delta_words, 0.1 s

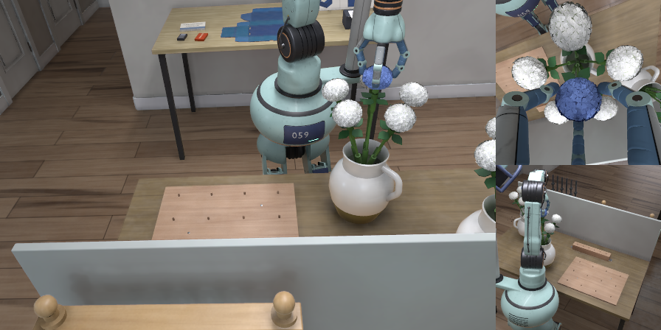R 288 474 918, 0 100 -3, 65 -2 -76, 67, tips 0 -41 147, 36 21 147, -36 21 147. Base. Camera 930, -4 63 78, 100 6 0

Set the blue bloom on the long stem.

R right 0 open 8t500495500i504502500m496503500 B500500500
